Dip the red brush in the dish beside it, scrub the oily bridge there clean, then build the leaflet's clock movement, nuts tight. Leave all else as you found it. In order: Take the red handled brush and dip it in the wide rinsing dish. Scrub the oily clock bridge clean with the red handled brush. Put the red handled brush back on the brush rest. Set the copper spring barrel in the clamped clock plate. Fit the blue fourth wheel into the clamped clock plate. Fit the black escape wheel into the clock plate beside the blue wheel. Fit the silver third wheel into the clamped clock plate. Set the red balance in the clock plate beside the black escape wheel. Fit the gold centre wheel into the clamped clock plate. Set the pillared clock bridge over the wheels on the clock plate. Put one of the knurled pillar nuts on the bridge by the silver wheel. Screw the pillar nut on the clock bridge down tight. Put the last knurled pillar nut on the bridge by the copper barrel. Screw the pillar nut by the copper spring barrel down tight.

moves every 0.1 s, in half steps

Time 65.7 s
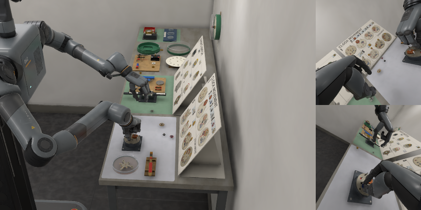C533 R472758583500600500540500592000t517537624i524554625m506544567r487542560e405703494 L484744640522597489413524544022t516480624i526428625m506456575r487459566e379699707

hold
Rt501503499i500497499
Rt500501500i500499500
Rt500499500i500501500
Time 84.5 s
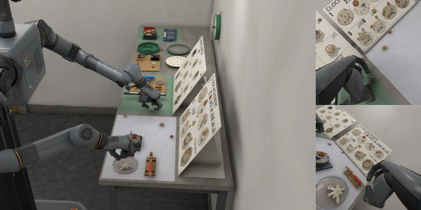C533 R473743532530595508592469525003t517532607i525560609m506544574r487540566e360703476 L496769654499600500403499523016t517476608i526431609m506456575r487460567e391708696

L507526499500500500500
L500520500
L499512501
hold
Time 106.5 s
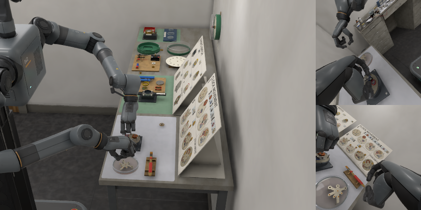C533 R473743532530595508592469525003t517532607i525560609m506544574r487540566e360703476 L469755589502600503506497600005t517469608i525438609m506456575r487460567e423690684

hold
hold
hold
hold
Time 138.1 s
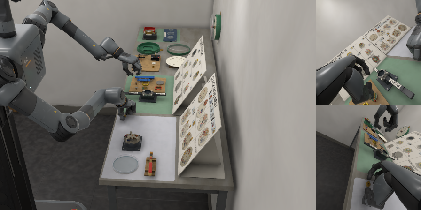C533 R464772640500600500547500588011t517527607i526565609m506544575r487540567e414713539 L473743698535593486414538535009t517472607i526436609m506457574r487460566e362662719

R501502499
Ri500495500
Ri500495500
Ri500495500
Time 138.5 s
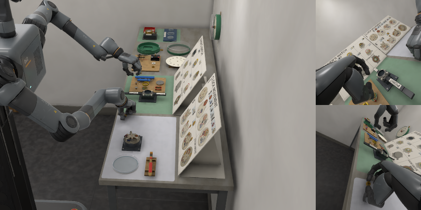C533 R464772640500600500547499588003t517532607i525559609m506544575r487540567e414713539 L473743699535593486414538535009t517472607i526436609m506457574r487460566e362662719

Rt500501500i500495500
Rt500498500i500499500
Rt500501499i500499498m500500498r500500499
Rt501502499i500498498m500500497r500500497
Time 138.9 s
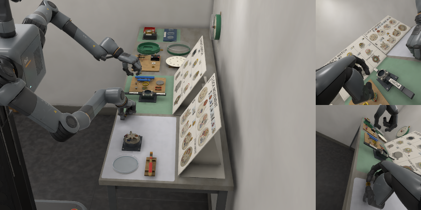C533 R464772640500600500547500588002t517531607i525557608m506544574r487540566e414713539 L473743699535593486414537535009t517472607i526436609m506457574r487460566e361662719

Rt501504499i500497499m500500497
Rm500500497r500500497
Rm500500497r500500497
Ri500497499m500500497r500500497
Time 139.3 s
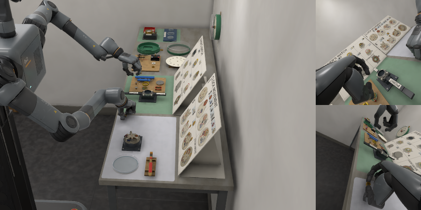C533 R464772640500600500547500588001t518532607i525556608m506544570r487540562e414713539 L473743699535593486414537535009t517472607i526436609m506457574r487460566e362662719

Rt500504499i500496499m500500497r500500497
Rm500500497
hold
Rm500500498r500501498
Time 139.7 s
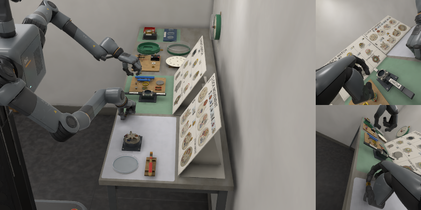C533 R464772640500600500547500588001t517532607i525556609m506544567r487540560e414713539 L473743699535593486414537535009t517472607i526436609m506457574r487460566e362662719

hold
hold
R499498499
R499494499
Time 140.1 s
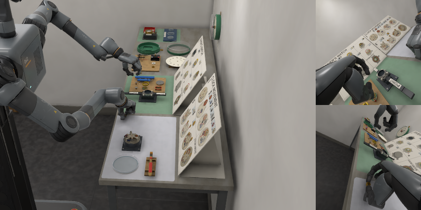C533 R464772640500600500547500588001t517532607i525556609m506544566r487541558e414713538 L473743699535593486414537535009t517472607i526436609m506457574r487460566e362662719

R502482496500502500500
R503464492
R506452476503506495500
R511444452509512486500
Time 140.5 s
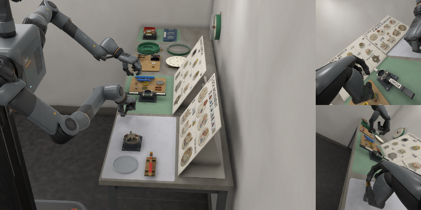C533 R465764636503600502550497586001t517532607i525556609m506544566r487541558e414712535 L473743699535593485414537535009t517472607i526436609m506457574r487460566e362662719

R516448434515516481500e472514421
R515460427518516476500e458520417 L499498499
R517472420520514474500e442526420
R520478415520514477500e432524424
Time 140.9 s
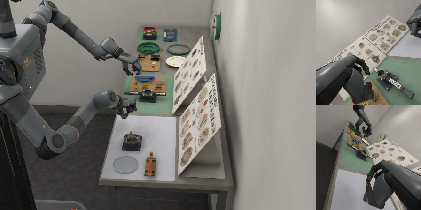C533 R470755620521597515557475578001t517532607i525556609m506544566r487541558e405717517 L473743699535593485414537535009t517472607i526436609m506457574r487460566e362662719

R523480409516516485500e441510432
R527484401507518499500e464492436
R531490403498518513500e495476443
R530494414490518522500e521464457
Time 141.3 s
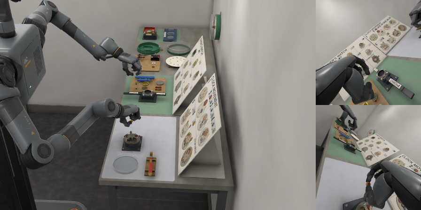C533 R475752600521597515568474569001t517532607i525556609m506544566r487541558e398716503 L473743698535593486414538535009t517472607i526436609m506457574r487460566e362662719

R528498426484516527500
R526500431481514530500
R522506437483514526500
R519514446489514518500
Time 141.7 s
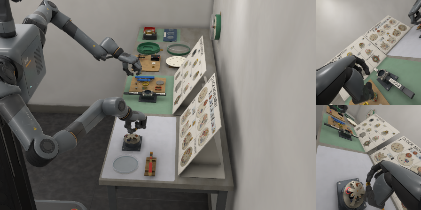C533 R480753585503600502578497562001t517532607i525556609m506544566r487541558e404708498 L473743699535593486414537535009t517472607i526436609m506457574r487460566e361662719

R512514462495510510500
hold
R502502496499502501500
hold
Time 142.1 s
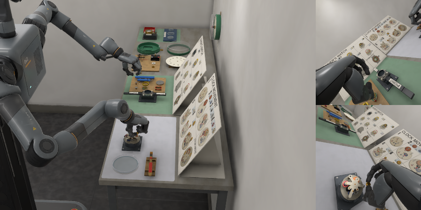C533 R481754581500600500580500560001t517532607i525556609m506544566r487541558e404707497 L473743699535593486414537535009t517472607i526436609m506457574r487460566e361662719

hold
hold
hold
R497512503503500497500
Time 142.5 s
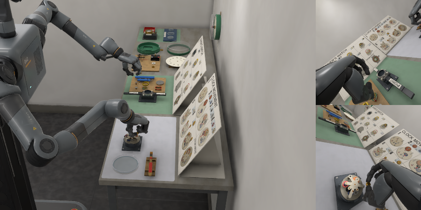C533 R481755582500600501580500560001t517533607i525556609m506544566r487541558e404707497 L473743699535593486414537535009t517472607i526436609m506457574r487460566e361662719

R495522507
R496516504503500497500
R499504501
hold
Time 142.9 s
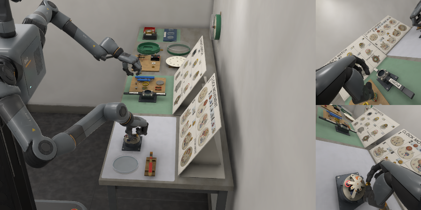C533 R481757582502600502580497560001t517532607i525556609m506544566r487541558e403709497 L473743699535593486414537535009t517472607i526436609m506457574r487460566e361662719

hold
hold
hold
hold
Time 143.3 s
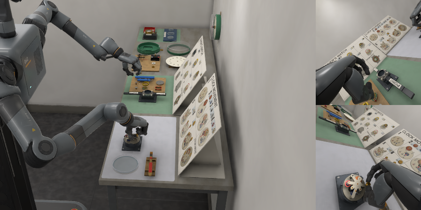C533 R481757582502600502580497560001t517532607i525556609m506544566r487541558e403709498 L473743699535593486414537535009t517472607i526436609m506457574r487460566e361662719

R503502500
R504504499
R503506500
R503506500t502503499i500496497m500501499r500501500
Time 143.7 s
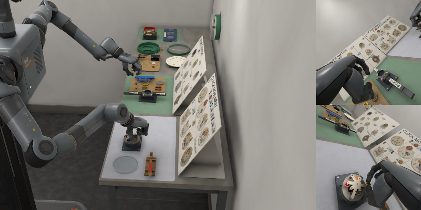C533 R482758582502600502580497560001t517532607i525556609m506544566r487541558e403709498 L473743699535593486414537535009t517472607i526436609m506457574r487460566e361662719

R500506500
R499506499
R499506499
R500502500
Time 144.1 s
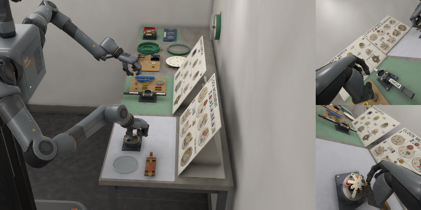C533 R482760582502600502580497560002t517532607i525556608m506545565r487542558e403709498 L473743699535593486414537535009t517472607i526436609m506457574r487460566e361662719

hold
hold
hold
R500500500499498501500t501502500i500498500
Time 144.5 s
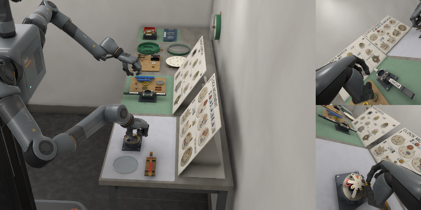C533 R482760582501600502580497560002t517532607i525556608m506545565r487542558e403709498 L473743699535593486414537535009t517472607i526436609m506457574r487460566e361662719

R500498500497496503500t500501500i500499500
R499498499496494501500t500499500i500501500
R499498499497490500500t500498499i500502499
R499498499499480501500t500497499i500502499
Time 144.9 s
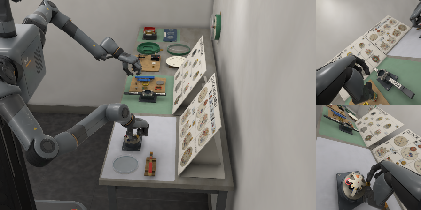C533 R481759582500600500576500565004t517530607i525558608m506545565r487542558e404707498 L473743699535593486414537535009t517472607i526436609m506457574r487460566e361662719

R500498500500468500500t500497500i500503500
R501500501500444500500i500503500
R501502501500420500500i500504500m500500501r500500501
R504500502500408500500t500501500m500499505r500499504
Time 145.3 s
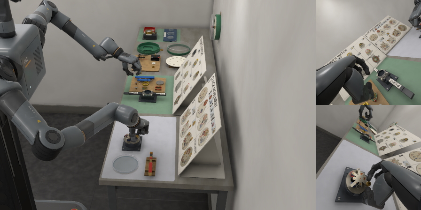C533 R481760582500600499538501593009t517528607i525562608m506545565r487542559e412698496 L473743699535593486414538535009t517472607i526436609m506457574r487460566e361662719

R503498503500406500500t500501500m500499507r500498506
R500498506500404500500m500499507r500498506
R498498507501400501500m500500505r500499504
R497498505500396503500r500500503
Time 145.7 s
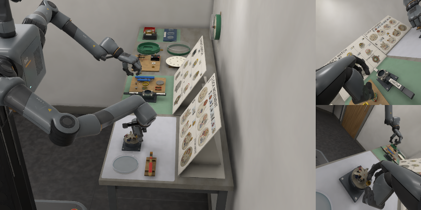C533 R481760583501600500466500594008t517529607i525563608m506544574r487540565e423691507 L473743699535593486414537535009t517472607i526436609m506457574r487460566e361662719

R497498505499394501500
R494498505500396500500m500500501
R493500504499396501500
R493498501499422501500
